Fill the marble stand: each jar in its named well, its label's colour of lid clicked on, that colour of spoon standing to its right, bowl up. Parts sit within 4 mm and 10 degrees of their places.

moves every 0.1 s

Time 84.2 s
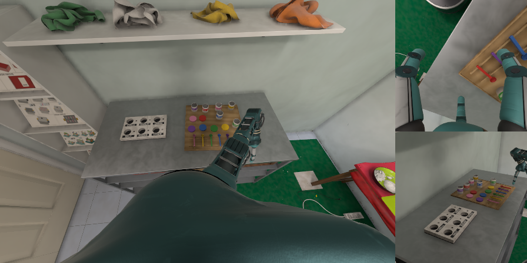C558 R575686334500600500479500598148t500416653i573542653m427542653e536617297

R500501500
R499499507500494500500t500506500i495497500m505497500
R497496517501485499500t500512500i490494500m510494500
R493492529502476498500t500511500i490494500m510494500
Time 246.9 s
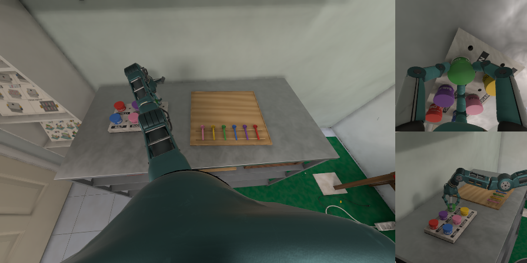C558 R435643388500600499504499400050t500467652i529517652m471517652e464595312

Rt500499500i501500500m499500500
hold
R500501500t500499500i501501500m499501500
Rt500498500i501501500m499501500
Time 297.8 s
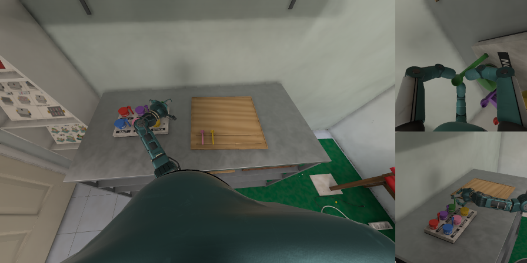C558 R448649390495547588415544472023t500479636i515509634m482511636e472636280

R500510500500500499500
R500512500
R500511500m502498499
Rt500501500m501499500
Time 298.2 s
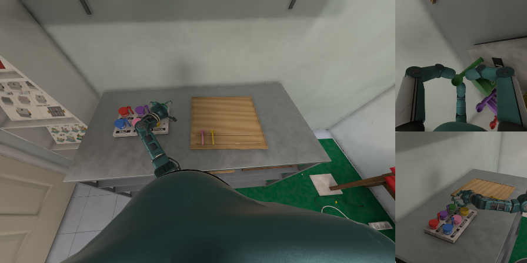C558 R448653390495547588415545472023t500479636i515509634m482511636e473636279

Rt500499500m499500500
R500501500t500498500i501501500m499501500
Ri502501500m498501499
Rt500498499i503502500m498501499
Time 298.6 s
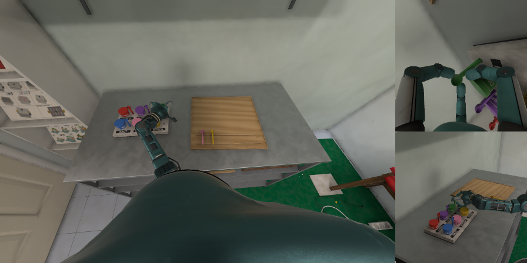C558 R448654390495547588415545472026t500477636i516509634m480511636e473636279

Rt500498500m498501500
Rt500498500i503502501
Ri503502502
hold
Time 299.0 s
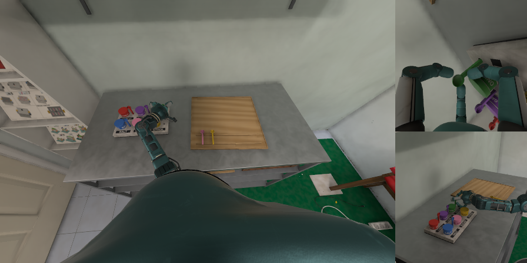C558 R448654390495547588415545472031t500475636i520511635m479512636e473636279

Ri502501502
hold
hold
hold
R502491491499501498500t500499500i502501500m499501500
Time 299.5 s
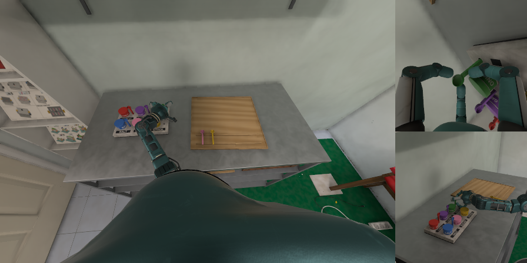C558 R448654390495547588415545472033t500475636i521512636m479512636e473636279

R507481484496502495500t500499501
R523481483484508491500
R539486485471514489500
R546497487462513492500
